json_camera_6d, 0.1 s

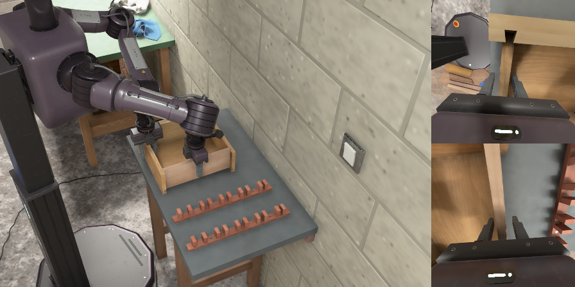R -69 93 1735, 0 74 67, 41 61 -67, 40. L -251 34 1788, 0 74 67, 91 -27 30, 37. Base. Camera 1286, 0 -74 -67
{"right": {"position": [-0.069, 0.093, 1.735], "rotation": [0.912, -0.273, 0.307, 0.411, 0.614, -0.674], "gripper": 0.040}, "left": {"position": [-0.251, 0.034, 1.788], "rotation": [-0.406, -0.616, 0.675, 0.914, -0.271, 0.302], "gripper": 0.037}, "base": [0.000, 0.000, 0.000]}

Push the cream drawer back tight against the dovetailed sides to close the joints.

{"right": {"position": [-0.069, 0.093, 1.735], "rotation": [0.912, -0.273, 0.307, 0.411, 0.614, -0.674], "gripper": 0.000}, "left": {"position": [-0.251, 0.034, 1.788], "rotation": [-0.406, -0.615, 0.676, 0.914, -0.272, 0.301], "gripper": 0.000}, "base": [0.000, 0.000, 0.000]}
